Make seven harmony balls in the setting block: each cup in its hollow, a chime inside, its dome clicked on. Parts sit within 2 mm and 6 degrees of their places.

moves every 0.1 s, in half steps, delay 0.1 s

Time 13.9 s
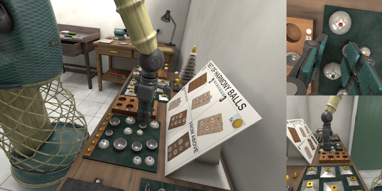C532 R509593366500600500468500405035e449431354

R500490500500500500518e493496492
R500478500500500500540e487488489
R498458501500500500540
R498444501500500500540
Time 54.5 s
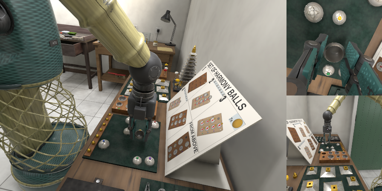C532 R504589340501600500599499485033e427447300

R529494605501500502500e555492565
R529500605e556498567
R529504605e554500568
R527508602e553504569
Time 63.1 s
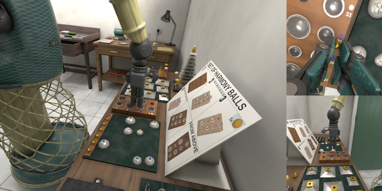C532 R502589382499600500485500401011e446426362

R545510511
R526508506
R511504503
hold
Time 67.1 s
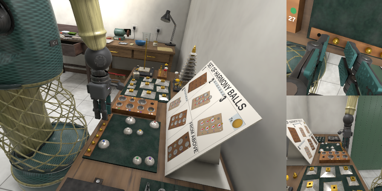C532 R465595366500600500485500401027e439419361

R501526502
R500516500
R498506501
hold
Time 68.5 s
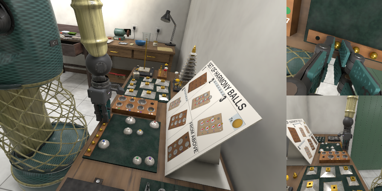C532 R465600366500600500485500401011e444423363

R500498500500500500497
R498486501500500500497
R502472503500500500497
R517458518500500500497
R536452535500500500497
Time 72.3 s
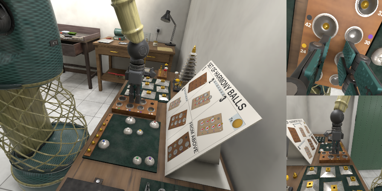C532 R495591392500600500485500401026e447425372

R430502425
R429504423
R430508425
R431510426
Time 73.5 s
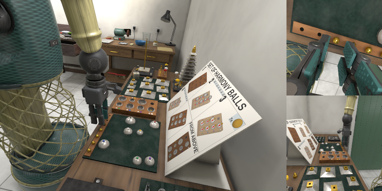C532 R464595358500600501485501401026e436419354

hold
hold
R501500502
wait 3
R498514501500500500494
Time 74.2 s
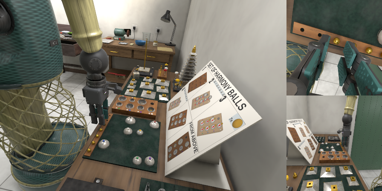C532 R464595358500600500485500401026e437419354

R499528503
R501526502
R500516500
hold
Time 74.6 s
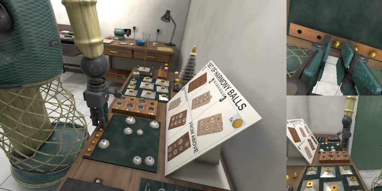C532 R464599358499600500485500401020e441423355

hold
R501500502499500498489
hold
hold
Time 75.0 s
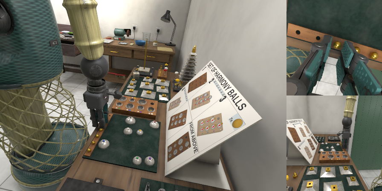C532 R464600358500600500485500401020e442423356

hold
hold
R500500500500500500497
R500500500500500500497
R500500500500500500497
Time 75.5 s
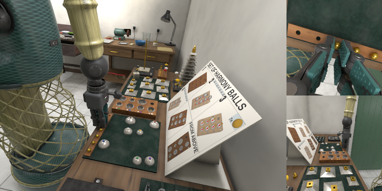C532 R464600358500600500485500401011e442423357

hold
R498496501
R498486501
R502474503
R517460514e466474485
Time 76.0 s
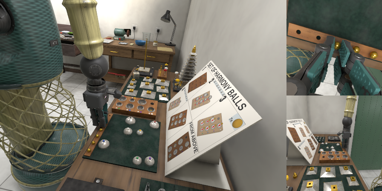C532 R464599358500600500485500401011e441422356

R534454527
R553460541
R569472553
R577484560501502502500
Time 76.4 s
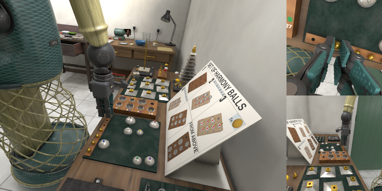C532 R473589365500600500485500401011e435417357

R577494560
R574502559
R572506558
R563508552
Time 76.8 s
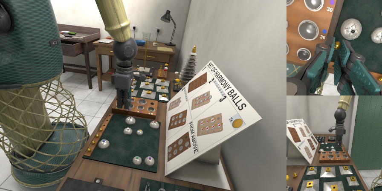C532 R488588377499600500484500401011e440421361

R552510540
R535510526
R520508516
R509504509
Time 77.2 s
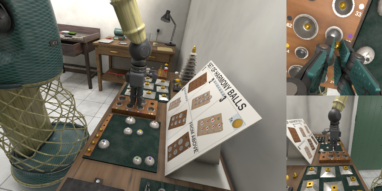C532 R500591386499600500484500401011e447426367

R502500503
hold
hold
hold
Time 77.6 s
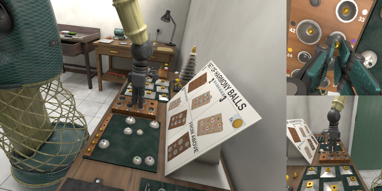C532 R500591387500600500484500401011e448427367

hold
R500510500
R500520500
R500520500
R500512500500498500505
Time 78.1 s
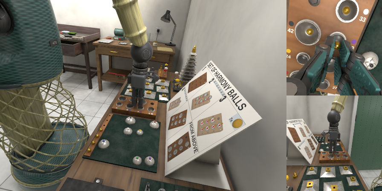C532 R500593387500600500484500401011e449428367

hold
R500502500
hold
hold
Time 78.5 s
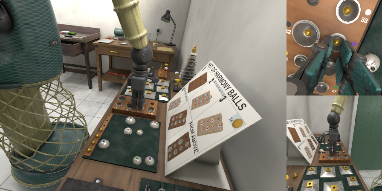C532 R500595386500600500485500401016e450429367

hold
R494490497
R486482487500500500505
R469480469
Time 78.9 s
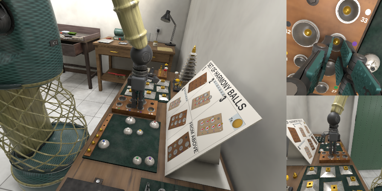C532 R500594386500600500485500401016e449429367

R451484454500500500508
R436490439e467476461
R432496433e465478458
R429502430e469482460
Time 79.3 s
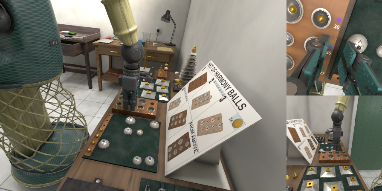C532 R490591377500600500485500401026e443423361

R430504432e471484466
R430506432e476488465
R432510435e480492468
R441512444e486496476
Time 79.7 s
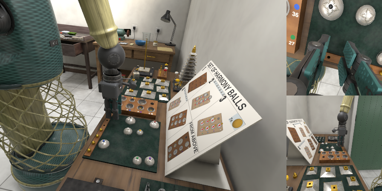C532 R473592360500600501485501401026e435419350

R451512454e490498483
R466508468e496500489
R480506481e500502496
R492504491e503500501
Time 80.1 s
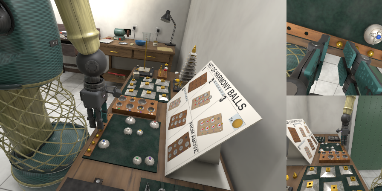C532 R464594351500600501485501401026e434419346

Re502500503
hold
hold
R499514503499500498493
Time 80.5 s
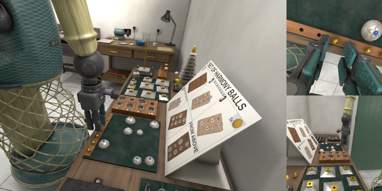C532 R463595350500600501485500401026e434420346

R498528505
R500526504
R500516500
hold
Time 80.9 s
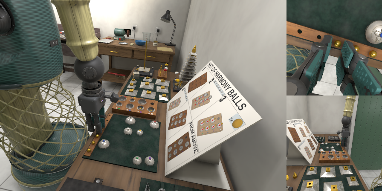C532 R463599351500600500485500401019e439423349

hold
R501500502
R501500502500500500489
hold
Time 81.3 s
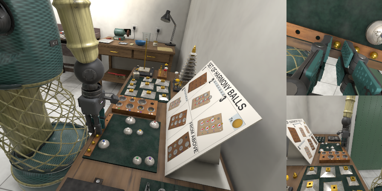C532 R462600350500600500485500401019e440424349

hold
hold
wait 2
R500488500
R500474504
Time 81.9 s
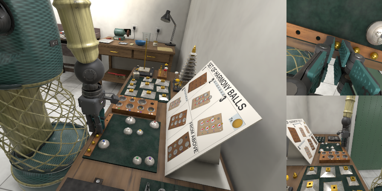C532 R462600351500600500485500401011e440424349

R509460520e467472498
R520452539e465468508
R533458562e482476526
R540472579
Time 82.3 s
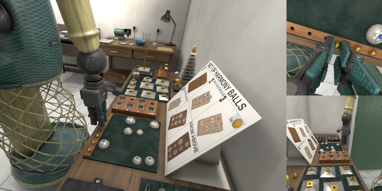C532 R465592355500600500485500401011e433418350

R545486585
R546492586
R545498589
R544502587
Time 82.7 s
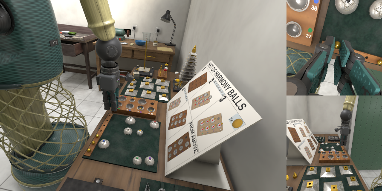C532 R474588373500600499485499401011e436416362

R546504586
R544506583
R537510573
R531510559e522520527
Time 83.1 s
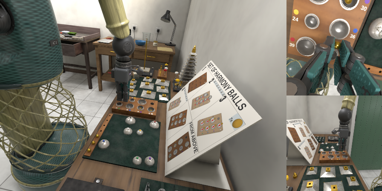C532 R484589391500600499485499401011e441419375

R521510541e517516514
R513506523e510510510
R506502510e504504507
hold
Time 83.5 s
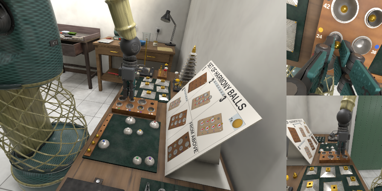C532 R489591401500600500485500401011e445423380

hold
hold
R500500500
R500502500
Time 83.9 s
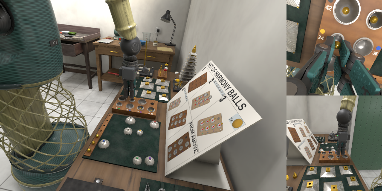C532 R489591402500600500485500401011e445423380

R500510500
R500518500
R500518500
R500512500500502500510
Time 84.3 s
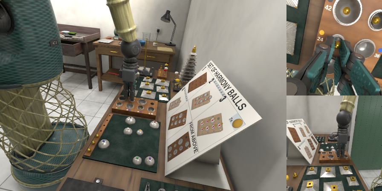C532 R489594402500600500485500401011e447424381

R500506500500502500505
hold
hold
hold
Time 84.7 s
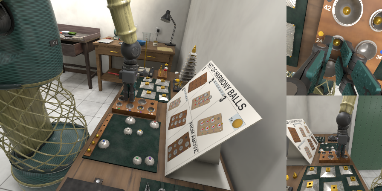C532 R490595401500600500484500401016e448425382

hold
hold
R496490493
R492482482500500500504
R482478460
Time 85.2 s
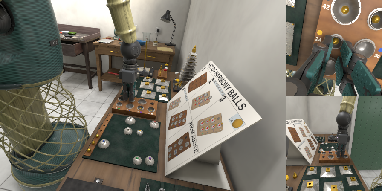C532 R489594400500600500484500401017e447425381

R469482437500500500504
R462488420
R459492411498498501503
R455498408
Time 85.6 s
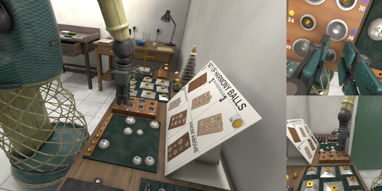C532 R481590383500600500485500401028e441419369

R455500408
R458504409
R458506409
R456508410
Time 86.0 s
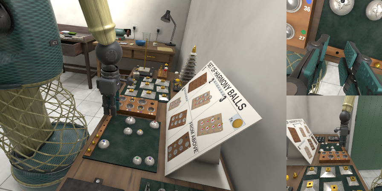C532 R473591365500600500485500401028e437418358

R457508412e474502434
R463508422e478504441
R469510437e486506459
R481508458e493506476
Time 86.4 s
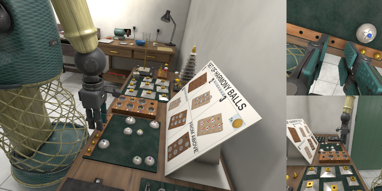C532 R464593347500600501485501401028e431419343

R488506475e499504489
Re502502499
hold
R500500500
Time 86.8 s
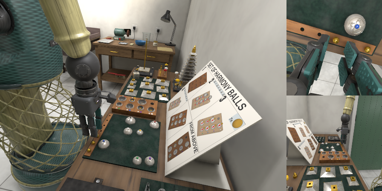C532 R461594342500600500485500401028e430419339

hold
hold
hold
R500508504500500500492
R500518504
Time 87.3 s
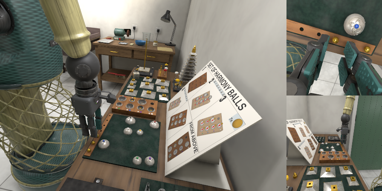C532 R461594342500600500485500401028e431420340

R499522503
R500520500
R500516500
R501512502
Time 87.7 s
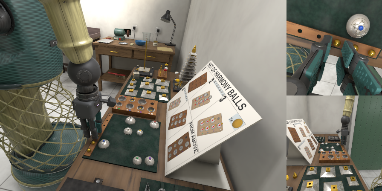C532 R461599343500600500485500401020e436423341

hold
R498502501
R498500501500500500489
hold
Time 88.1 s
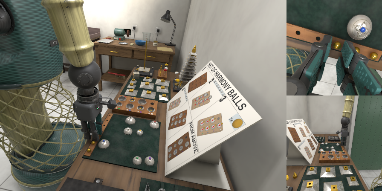C532 R461600343500600500485500401020e437424342

hold
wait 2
R500500500500500500497
R500500500500500500497
R500498500500500500497
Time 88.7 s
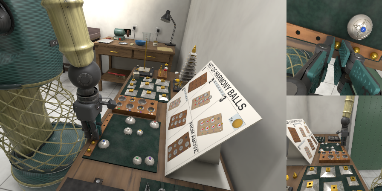C532 R461600343500600500485500401011e437424342

R500498500500500500497
R498500501500500500497
R498500501500500500497
R500492500500500500497
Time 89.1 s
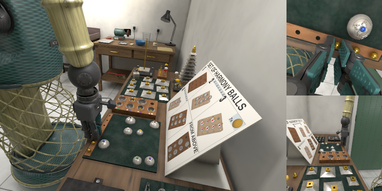C532 R461600343500600500485500401011e436424341

R500478500500500500497
R508464514500500500497
R521450537500500500497
R534452561500502500497
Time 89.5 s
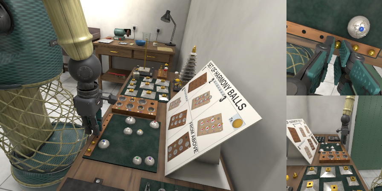C532 R463593346500600500485500401011e431419342

R545468580500500500497
R551484591
R555492593
R554498591
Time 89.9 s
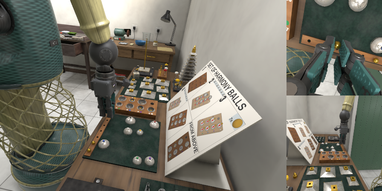C532 R474588365500600499485499401011e434417355

R552504592
R549508587
R542512575
R531512556
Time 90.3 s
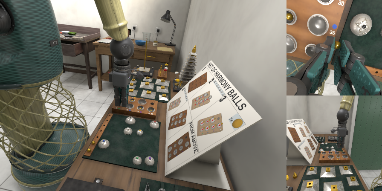C532 R485589383499600499485499401011e441420368

R521508537
R511506519
R504502507
hold
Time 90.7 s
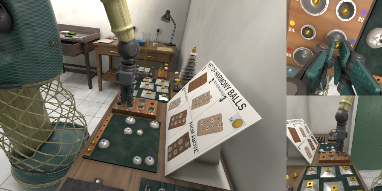C532 R488591389500600500485500401011e444422372

hold
hold
R500500500
hold
R499500498
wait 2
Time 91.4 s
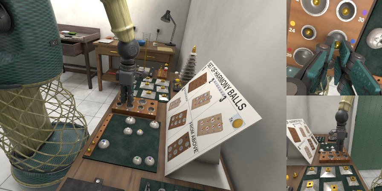C532 R488591388500600500485500401011e444422371

hold
R500510500
R500520500
R500520500
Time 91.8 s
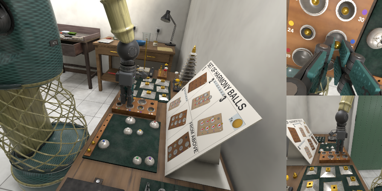C532 R488592388500600500485500401011e444423372

R500514500500500500510
R500506500500500500505
hold
hold
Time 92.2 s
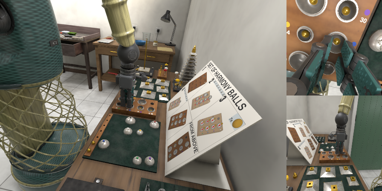C532 R488595388500600500485500401016e447425373

hold
hold
R498494501
R501488502500500500522
R513490499
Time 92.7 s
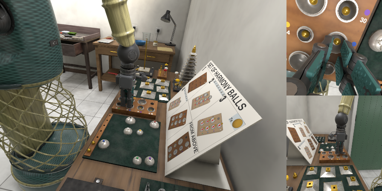C532 R488595388500600500485500401016e446424373

R525498495
R519504496
R507506501
R501508502
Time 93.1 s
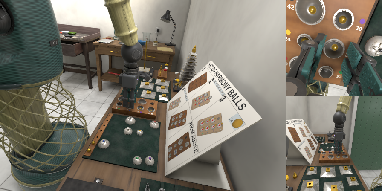C532 R491594388499600500485500401038e447425371

R500512500
R500510500
hold
hold
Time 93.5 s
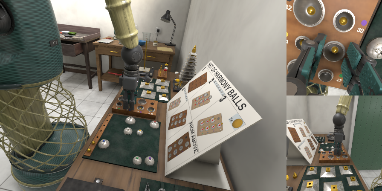C532 R491596388500600500485500401038e448427372

R498498501500500500487
R500500500
hold
hold
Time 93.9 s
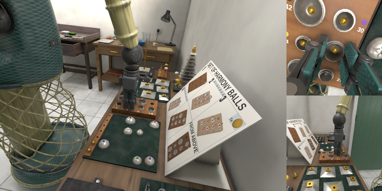C532 R491596388500600500485500401030e448426372

hold
R500500500500500500493
R500500500500500500504
hold
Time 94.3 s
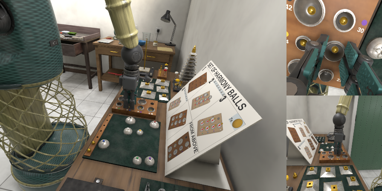C532 R491596388499600500485500401030e448427371

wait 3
R500498500
R500494500e496496493
R500492500e493494492
R500492500e495494498
